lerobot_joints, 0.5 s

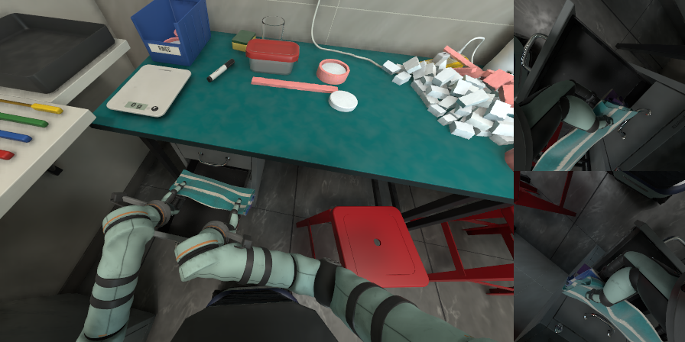R joints 50 -2 -59 102 37 -151 -37, 466 31 606, 92 -33 -21, -20 7 -98, 5, tips 12 23 105, 19 40 105, 3 41 107. L joints 16 14 -3 131 44 -93 -155, 530 199 605, 92 -33 -21, 20 -7 98, 5, tips 14 -27 105, 19 -44 105, 8 -44 106. Torso joints 46. Base. Head -3 34. Camera 302 -4 1096, 50 -4 -87, -5 -100 2
{"right_j1.pos": 49.6, "right_j2.pos": -1.7, "right_j3.pos": -59.2, "right_j4.pos": 101.9, "right_j5.pos": 37.0, "right_j6.pos": -151.1, "right_j7.pos": -37.0, "right_grip.pos": 6, "right_thumb_x.pos": 11.7, "right_thumb_y.pos": 23.0, "right_thumb_z.pos": 104.9, "right_index_x.pos": 18.5, "right_index_y.pos": 40.2, "right_index_z.pos": 104.9, "right_middle_x.pos": 3.2, "right_middle_y.pos": 41.0, "right_middle_z.pos": 106.5, "left_j1.pos": 16.5, "left_j2.pos": 14.5, "left_j3.pos": -2.7, "left_j4.pos": 130.6, "left_j5.pos": 44.0, "left_j6.pos": -93.4, "left_j7.pos": -154.9, "left_grip.pos": 6, "left_thumb_x.pos": 14.4, "left_thumb_y.pos": -26.8, "left_thumb_z.pos": 105.1, "left_index_x.pos": 19.3, "left_index_y.pos": -44.4, "left_index_z.pos": 104.9, "left_middle_x.pos": 7.5, "left_middle_y.pos": -44.0, "left_middle_z.pos": 106.4, "t1.pos": 46.2, "forward.pos": 0.0, "left.pos": 0.0, "turn_left.pos": 0.0, "pan.pos": -2.9, "tilt.pos": 34.4}

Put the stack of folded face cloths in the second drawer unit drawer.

{"right_j1.pos": 49.3, "right_j2.pos": -1.7, "right_j3.pos": -59.3, "right_j4.pos": 102.4, "right_j5.pos": 36.9, "right_j6.pos": -151.5, "right_j7.pos": -37.0, "right_grip.pos": 0, "right_thumb_x.pos": 15.0, "right_thumb_y.pos": 52.4, "right_thumb_z.pos": 93.9, "right_index_x.pos": 15.7, "right_index_y.pos": 23.0, "right_index_z.pos": 95.8, "right_middle_x.pos": 4.9, "right_middle_y.pos": 29.4, "right_middle_z.pos": 100.2, "left_j1.pos": 16.3, "left_j2.pos": 14.4, "left_j3.pos": -2.9, "left_j4.pos": 131.1, "left_j5.pos": 43.8, "left_j6.pos": -93.6, "left_j7.pos": -154.7, "left_grip.pos": 0, "left_thumb_x.pos": 15.2, "left_thumb_y.pos": -53.8, "left_thumb_z.pos": 93.7, "left_index_x.pos": 16.4, "left_index_y.pos": -30.4, "left_index_z.pos": 98.1, "left_middle_x.pos": 4.4, "left_middle_y.pos": -32.8, "left_middle_z.pos": 100.4, "t1.pos": 46.2, "forward.pos": 28.6, "left.pos": 7.7, "turn_left.pos": 6.1, "pan.pos": -3.0, "tilt.pos": 34.3}
